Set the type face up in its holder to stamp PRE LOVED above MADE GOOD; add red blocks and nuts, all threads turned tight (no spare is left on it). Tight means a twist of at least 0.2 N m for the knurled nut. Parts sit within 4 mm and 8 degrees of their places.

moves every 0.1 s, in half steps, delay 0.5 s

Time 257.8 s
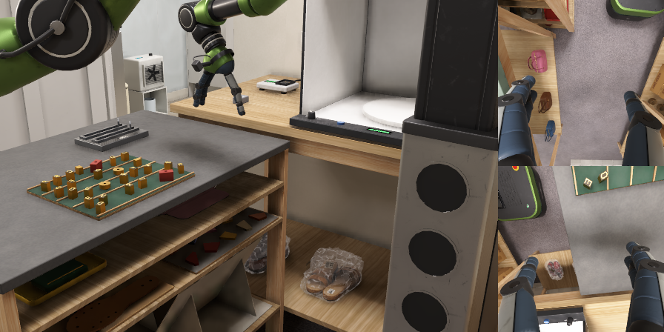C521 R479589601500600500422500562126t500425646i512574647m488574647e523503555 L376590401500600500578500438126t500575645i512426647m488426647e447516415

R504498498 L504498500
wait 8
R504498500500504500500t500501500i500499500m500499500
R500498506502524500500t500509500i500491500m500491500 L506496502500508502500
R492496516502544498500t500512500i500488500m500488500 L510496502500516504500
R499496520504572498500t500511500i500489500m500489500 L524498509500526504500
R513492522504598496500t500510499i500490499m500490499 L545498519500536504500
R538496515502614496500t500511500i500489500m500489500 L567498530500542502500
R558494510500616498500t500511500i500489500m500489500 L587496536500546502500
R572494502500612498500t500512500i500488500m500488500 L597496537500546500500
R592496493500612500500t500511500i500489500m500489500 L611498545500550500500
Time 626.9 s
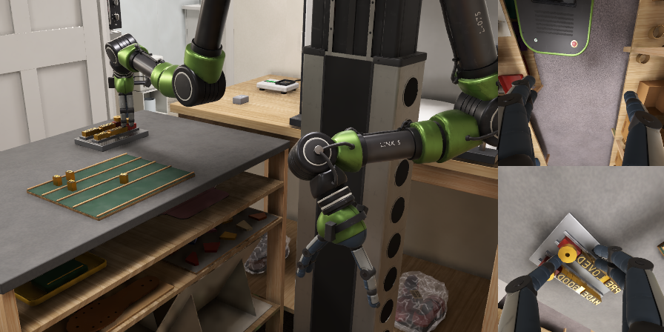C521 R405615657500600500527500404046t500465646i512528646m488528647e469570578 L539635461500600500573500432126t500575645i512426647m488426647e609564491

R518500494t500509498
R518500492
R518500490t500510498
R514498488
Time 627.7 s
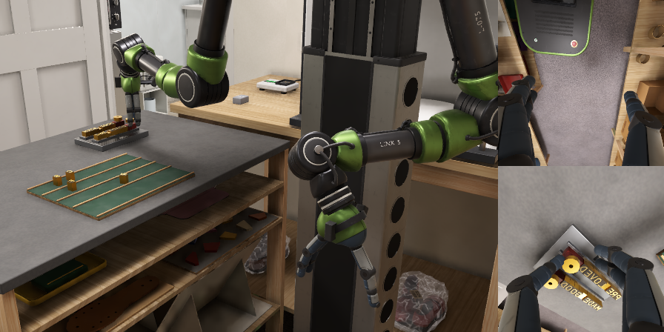C521 R410615658500600500526500404043t500468646i512528646m488528647e471570576 L539635462500600500573500432126t500575645i512426647m488426647e609564491

R499498480
R498498482
R496500482t500500501
R494500484t500499500
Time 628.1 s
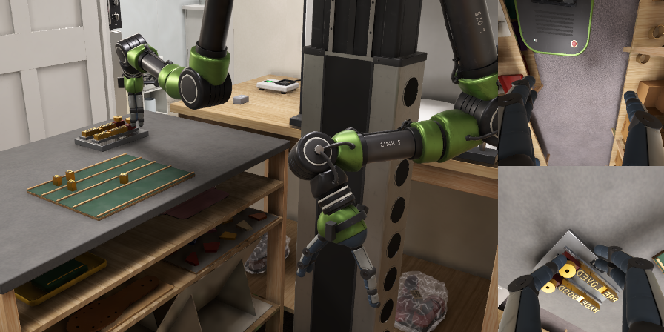C521 R412615657500600500526500403039t500472645i512528646m488528647e473571575 L539635462500600500573500432126t500575645i512426647m488426647e609564491

R494500484t500497500
R492498484t500496500
R490498486t500495501
R488498488t500496501
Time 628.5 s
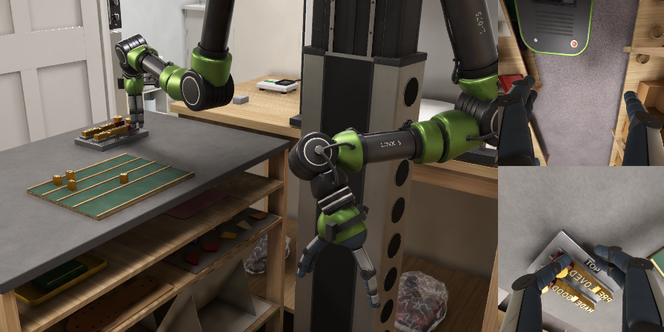C521 R412615654500600500526500403034t500476645i512528646m488528647e474571573 L539635461500600500573500432126t500575645i512426647m488426647e609564491

R486500490t500495501
R484500494t500495501
R484500496t500495501
R482500500t500494501
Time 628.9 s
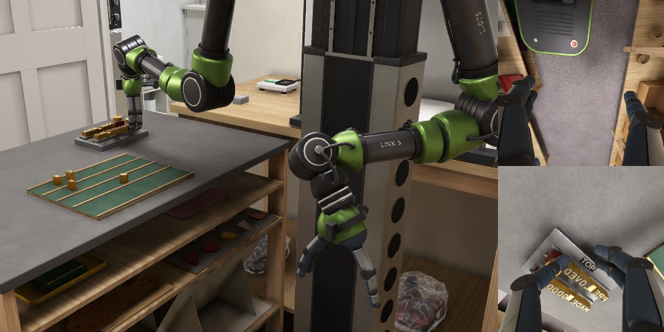C521 R411615651500600500526500404037t500474645i512528646m488528647e474572572 L539635461500600500573500432126t500575645i512426647m488426647e609564491

R482500502t500493501
R484500506
R484500508t500492501
R486500512t500491501
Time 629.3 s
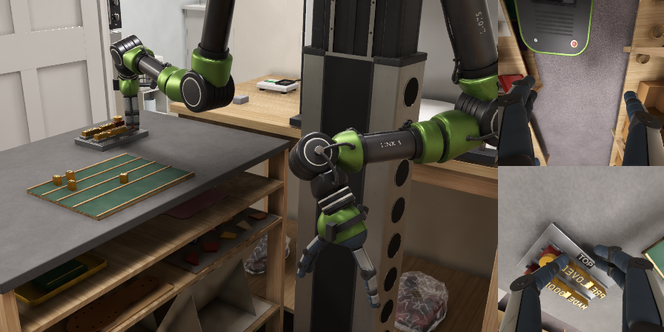C521 R409615650500600500526500404038t500473645i512528646m488528647e473572572 L539635461500600500573500432126t500575645i512426647m488426647e609564491

R486500514t500490501
R490500516t500489502
R492500518t500488502
R495500520t500487502
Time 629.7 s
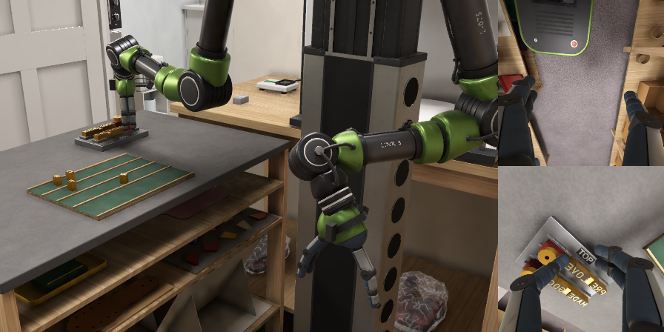C521 R407615650500600500526500404037t500474645i512528646m488528647e472571573 L539635461500600500573500432126t500575645i512426647m488426647e609564491

R499502522t500487502
R505502522t500488501
R504502518t500493501
R508500516t500498500
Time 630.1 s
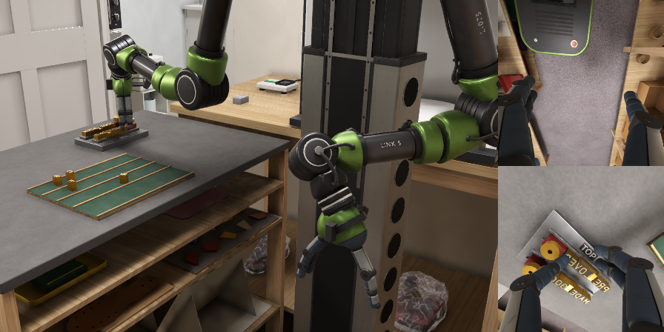C521 R404615651500600500527500404038t500473645i512528646m488528647e470571574 L539635461500600500573500432126t500575645i512426647m488426647e609564491

R508498514t500502500
R510498512t500506499
R510498510t500508499
R512498508t500508499
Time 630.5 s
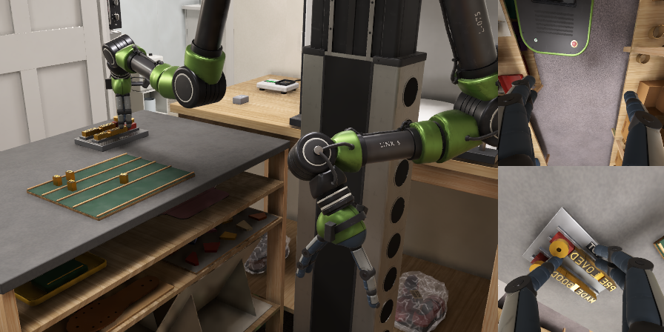C521 R403616654500600500527500404050t500461646i512528646m488528647e469570576 L539635462500600500573500432126t500575645i512426647m488426647e609564491

R514498508t500508499
R516498506t500509499
R520498503t500509499
R520498499
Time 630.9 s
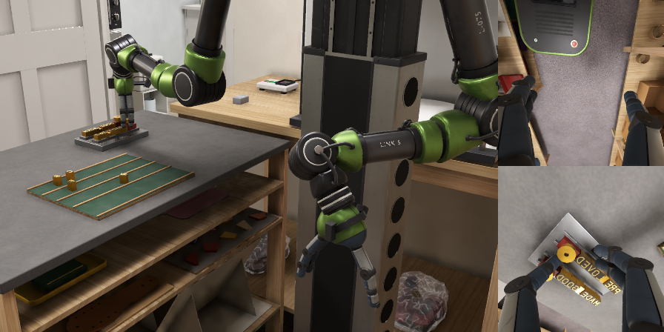C521 R405616657500600500527500404047t500464646i512528646m488528647e469570577 L539635461500600500573500432126t500575645i512426647m488426647e609564491

R520498497t500509498
R518498494t500510498
R518500492
R516500488t500510498
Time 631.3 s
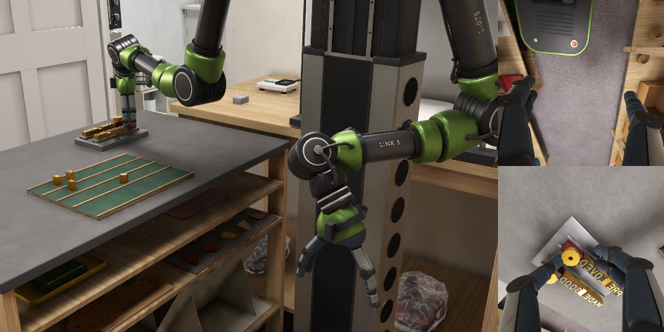C521 R406616658500600500527500404044t500466646i512528646m488528647e469570578 L539635462500600500573500432126t500575645i512426647m488426647e609564491

R514500486t500510498
R512498484t500510498
R510498482t500510498
R505500480
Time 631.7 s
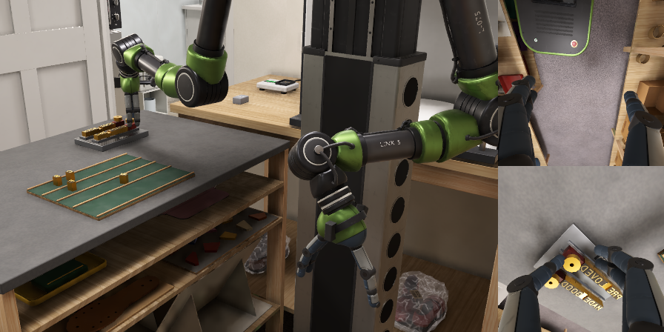C521 R409616659500600500527500404043t500468646i512528646m488528647e471570577 L539635462500600500573500432126t500575645i512426647m488426647e609564491

R501500480
R497498480
R500498482t500501500
R496498482t500499500
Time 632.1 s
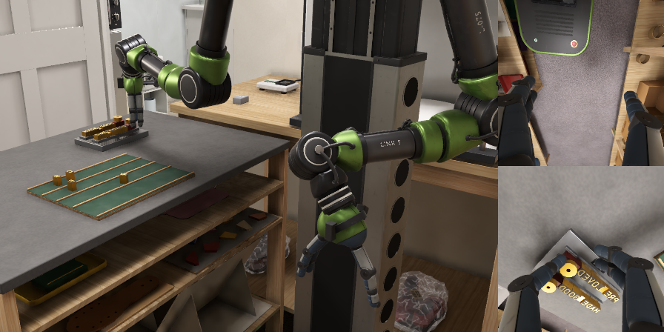C521 R412616657500600500526500403039t500472645i512528646m488528647e472571575 L539635462500600500573500432126t500575645i512426647m488426647e609564491

R494500484t500498501
R492500484t500497501
R492500484t500496501
R490500486t500495501
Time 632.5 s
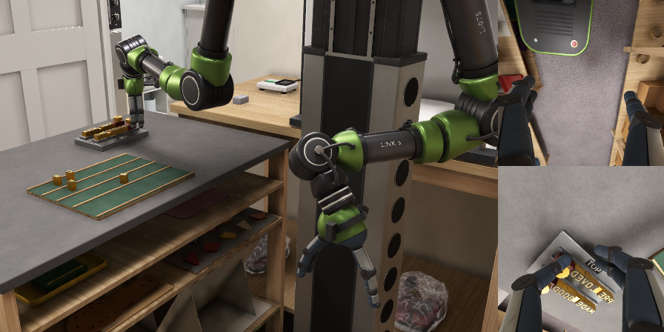C521 R412616654500600500526500403034t500477644i512528646m488528647e473571573 L539635461500600500573500432126t500575645i512426647m488426647e609564491

R488500488t500495501
R486500490t500495501
R484500494t500494501
R484500496t500494501
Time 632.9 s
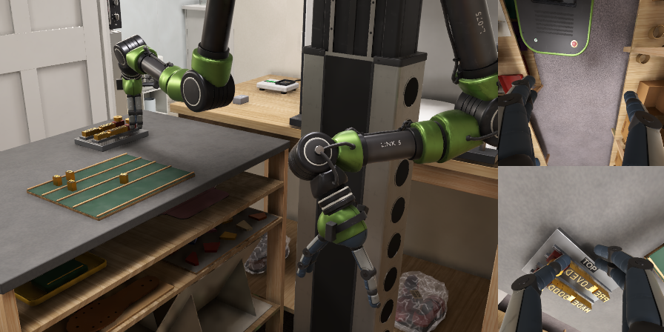C521 R411616652500600500526500404036t500475645i512528646m488528647e474572572 L539635461500600500573500432126t500575645i512426647m488426647e609564491

R482500500t500493501
R482500502
R484500506t500492501
R484500510t500491501
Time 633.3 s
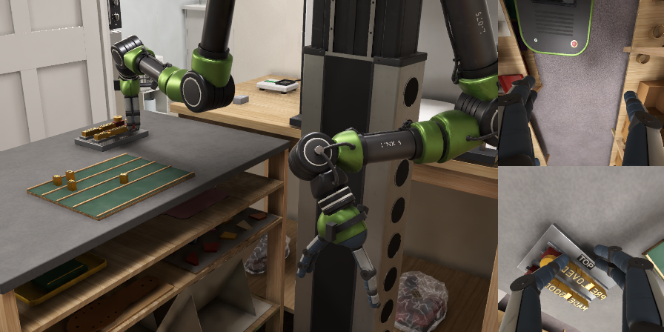C521 R409616650500600500526500404038t500473645i512528646m488528647e474572572 L539635461500600500573500432126t500575645i512426647m488426647e609564491

R486500512
R488500512t500489502
Rt500488502
Rt500487502
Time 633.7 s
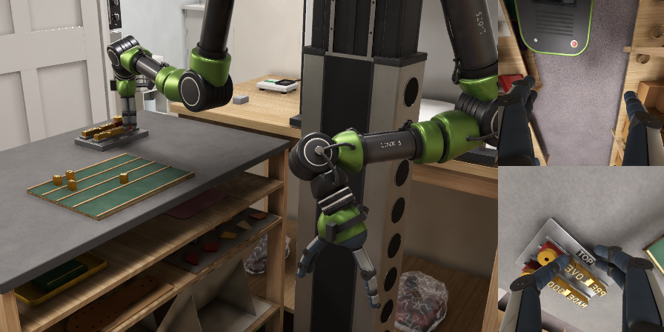C521 R407616649500600500526500404037t500473645i512528646m488528647e472571572 L539635461500600500573500432126t500575645i512426647m488426647e609564491

hold
Rt500488501
Rt500489501
hold
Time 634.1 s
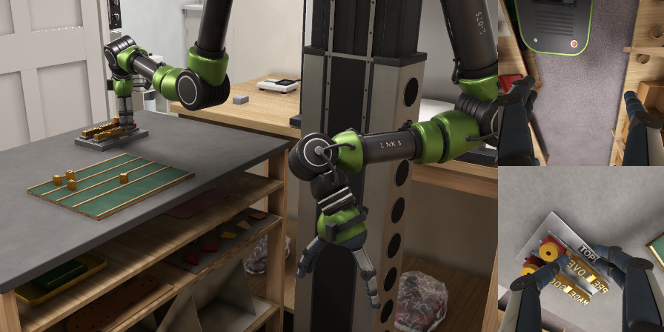C521 R405615650500600500527500404038t500473645i512528646m488528647e471571574 L539635461500600500573500432126t500575645i512426647m488426647e609564491

Rt500490501
hold
Rt500491501
hold
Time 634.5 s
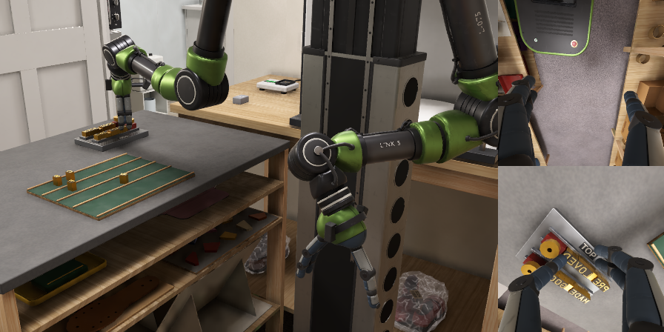C521 R404615650499600500527500404041t500469645i512528646m488528647e471571574 L539635461500600500573500432126t500575645i512426647m488426647e609564491

Rt500492501
hold
Rt500495501
Rt500498500
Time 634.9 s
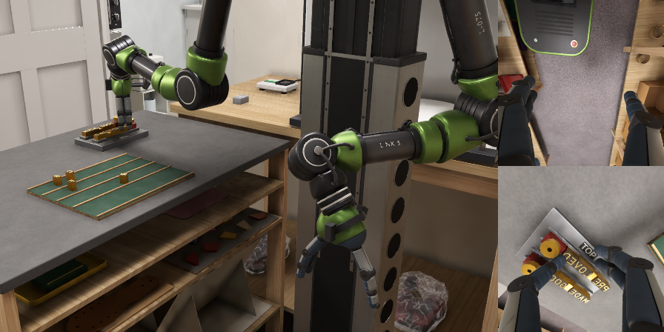C521 R404615650499600500528500404043t500468646i512528646m488528647e471571574 L539635461500600500573500432126t500575645i512426647m488426647e609564491

Rt500499500
hold
R506500508t500501500
R504498512t500502500
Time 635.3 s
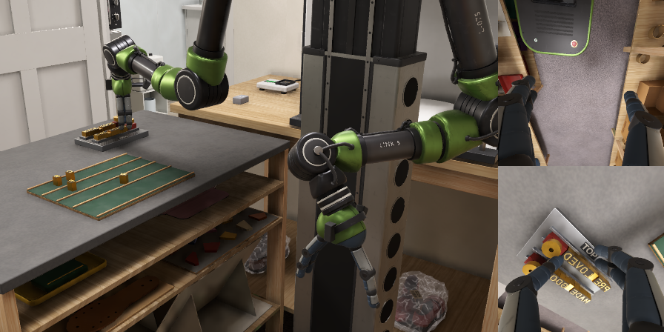C521 R404615651499600500528501404046t500465646i512528646m488528647e471571574 L539635461500600500573500432126t500575645i512426647m488426647e609564491

R502496514t500502500
R502496516t500501500
R504498518
R506498518
R508498518
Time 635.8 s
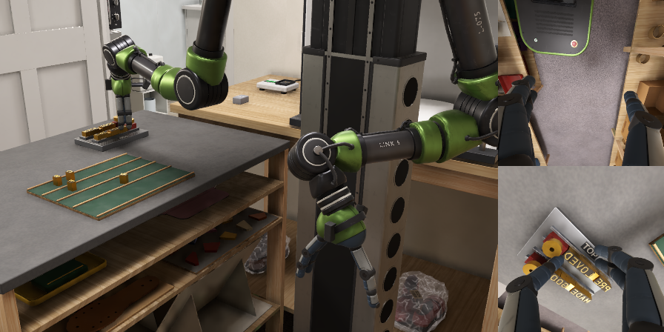C521 R404616652499600500528500404044t500467646i512528646m488528647e470571575 L539635461500600500573500432126t500575645i512426647m488426647e609564491

R512498518t500497500
R516498516
R518498514
R520498509
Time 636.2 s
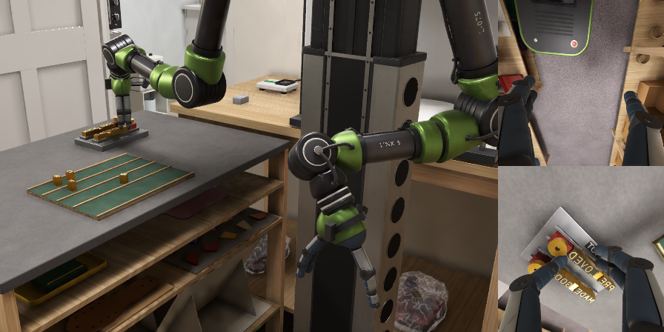C521 R403615654499600500527500404040t500471646i512528646m488528647e469570576 L539635461500600500573500432126t500575645i512426647m488426647e609564491

R520498507t500503499
R518500506t500505499
R518500504t500506499
R518500500t500507499
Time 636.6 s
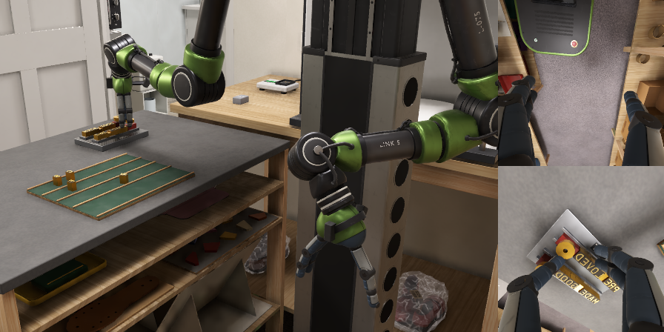C521 R404615657499600500527500404045t500466646i512528646m488528647e469570577 L539635462500600500573500432126t500575645i512426647m488426647e609564491

R520498497t500508499
R520500493t500509499
R520500491t500510499
R518500490t500510499
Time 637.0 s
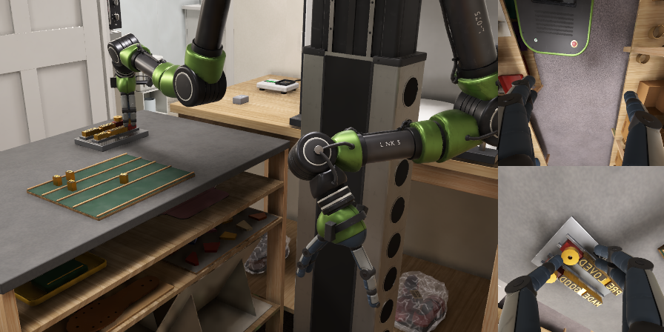C521 R406615658500600500527500404046t500465646i512528646m488528647e469570577 L539635462500600500573500432126t500575645i512426647m488426647e609564491

R514500486t500511498
R512500484t500511498
R510500482t500511498
R505500480t500511498
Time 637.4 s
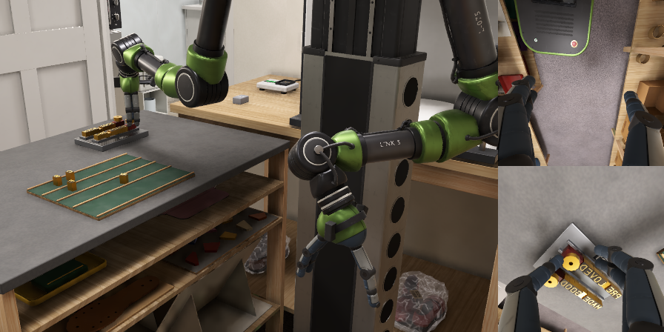C521 R410615658500600501526501404045t500466646i512528646m488528647e471570576 L539635462500600500573500432126t500575645i512426647m488426647e609564491

R501500478t500510498
R497498478
R498498482t500502500
R496498482t500501500
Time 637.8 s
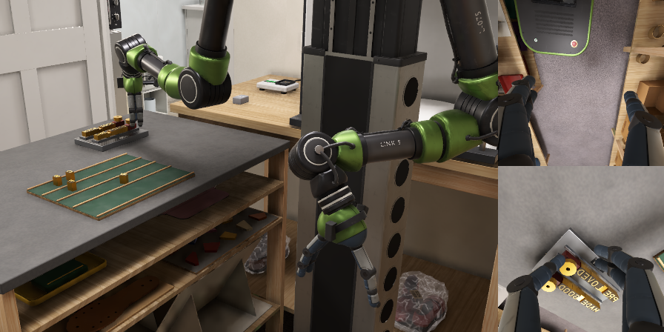C521 R412615657500600500526500403040t500470645i512528646m488528647e472571575 L539635462500600500573500432126t500575645i512426647m488426647e609564491

R494500484t500498501
R494500484t500497501
R492500486t500496501
R492500488t500495501
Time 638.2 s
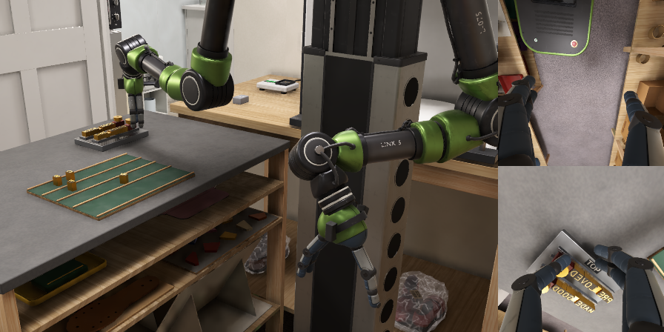C521 R412615654500600500526500403034t500477644i512528646m488528647e474571573 L539635461500600500573500432126t500575645i512426647m488426647e609564491

R490500488t500495500
R488500490t500494500
R486500494
R484498498t500494501
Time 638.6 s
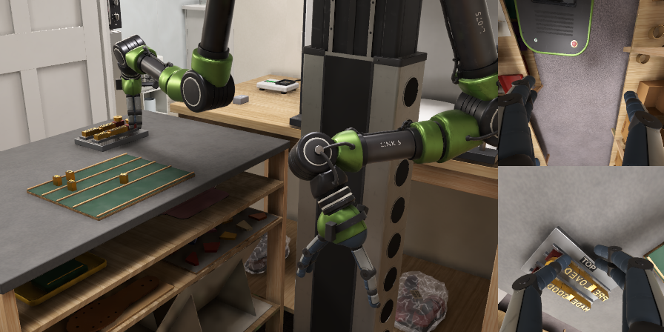C521 R411615651500600500526500404035t500475645i512528646m488528647e474572572 L539635461500600500573500432126t500575645i512426647m488426647e609564491

R484498500
R484498502t500494501
R484500506t500493501
R486500508
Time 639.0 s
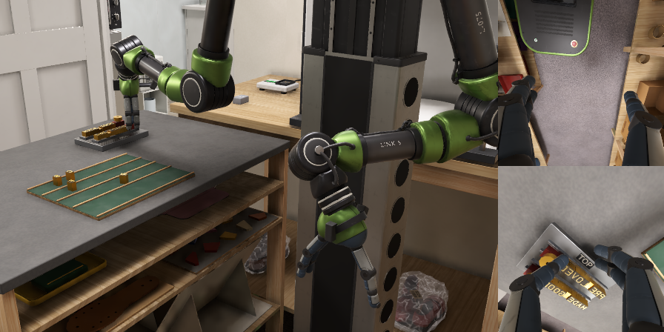C521 R409616650500600500526500404038t500473645i512528646m488528647e474572571 L539635461500600500573500432126t500575645i512426647m488426647e609564491

R488500510t500493502
R490500514t500492502
R490500516
R492502518t500491501
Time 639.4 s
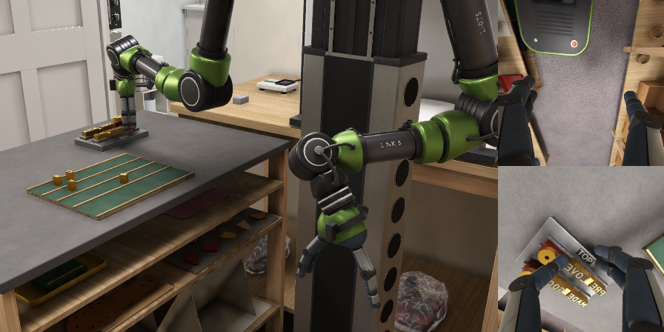C521 R407615649500600500526500404039t500472645i512528646m488528647e472571572 L539635461500600500573500432126t500575645i512426647m488426647e609564491

R496502518t500490501
R501502520
R503500520t500492501
R506500518
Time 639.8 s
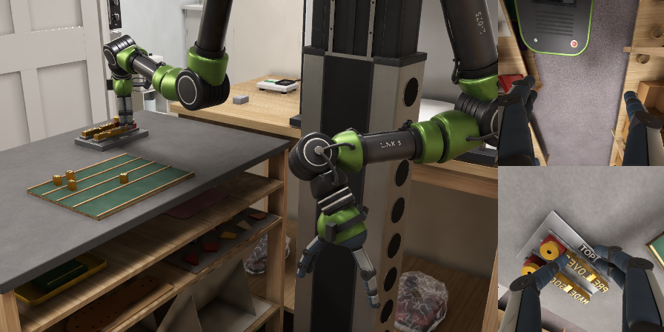C521 R404615650500600500527500404038t500472645i512528646m488528647e470571574 L539635461500600500573500432126t500575645i512426647m488426647e609564491

R508498516t500498500
R510498514t500501500
R512498512t500503500
R512498510t500504500
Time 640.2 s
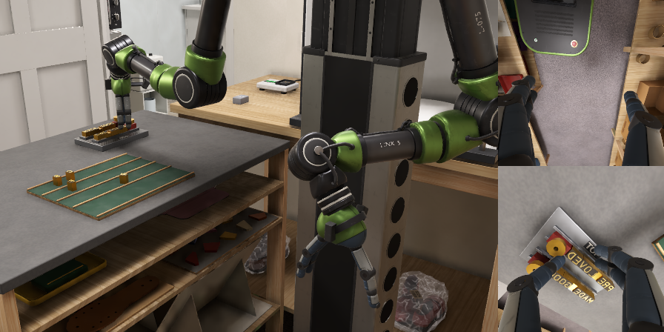C521 R403616653500600500527500404046t500465646i512528646m488528647e469570576 L539635461500600500573500432126t500575645i512426647m488426647e609564491

R514500510t500505499
R516500508t500506499
R518498506t500507499
R520498501t500507499
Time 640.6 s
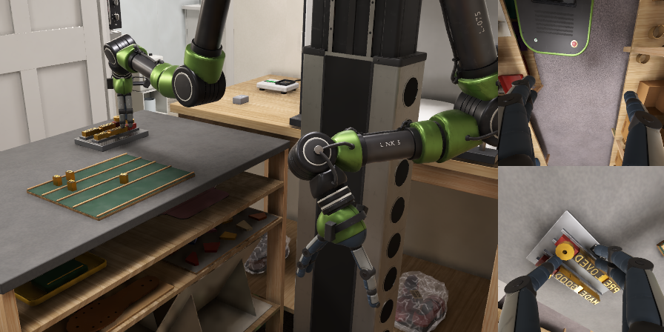C521 R404616656500600500527500404048t500463646i512528646m488528647e468570577 L539635462500600500573500432126t500575645i512426647m488426647e609564491

R520498499t500508499
R520500495t500509499
R518500494t500510499
R518500490
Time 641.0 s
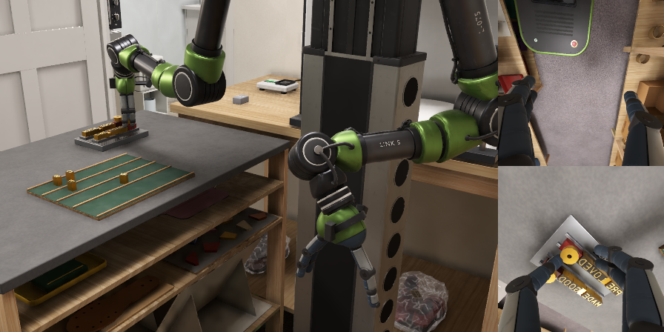C521 R406616658500600500527500404046t500465646i512528646m488528647e469570577 L539635462500600500573500432126t500575645i512426647m488426647e609564491

R516500488t500511498
R514500486t500511498
R510500484t500512498
R508500482
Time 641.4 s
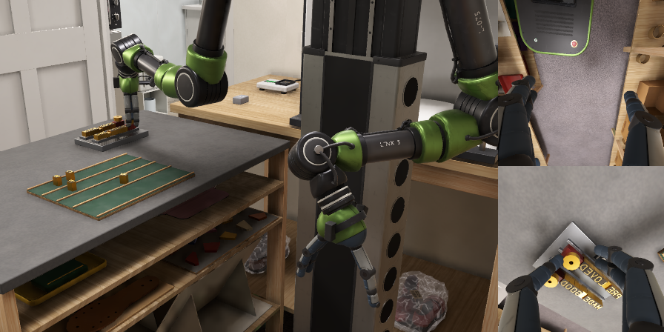C521 R409616658500600501527501404045t500466646i512528646m488528647e470570577 L539635462500600500573500432126t500575645i512426647m488426647e609564491

R503500478t500511498
R501498478
R497498478t500506498
R495498480t500503499
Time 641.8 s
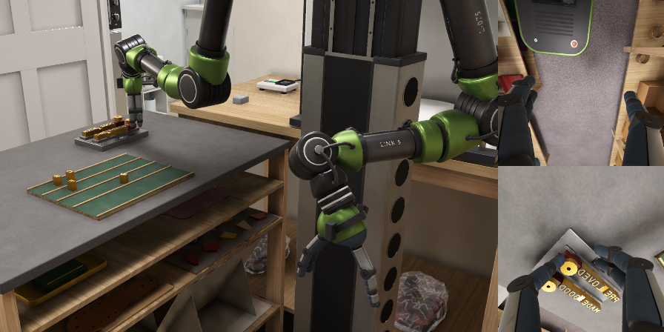C521 R411616657500600501526501403042t500468646i512528646m488528647e472571575 L539635462500600500573500432126t500575645i512426647m488426647e609564491

R494500482t500499500
R496500484t500496500
R494500486t500495501
R494498488t500494501
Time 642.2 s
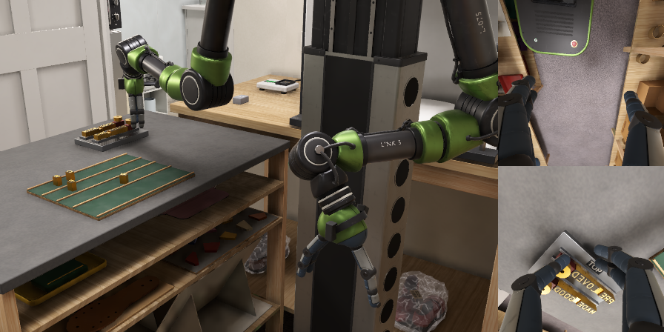C521 R412616654500600500526500403032t500478644i512528646m488528647e473571573 L539635461500600500573500432126t500575645i512426647m488426647e609564491

R492498488t500494501
R490498490t500494501
R488500492t500494501
R486500494
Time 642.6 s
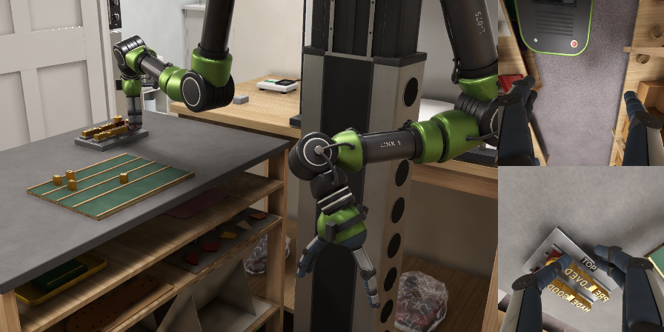C521 R411616651500600500527500404035t500476644i512528646m488528647e474572572 L539635461500600500573500432126t500575645i512426647m488426647e609564491

R484500498t500494502
R484500502t500494502
R484500504t500494502
R484500506t500493501
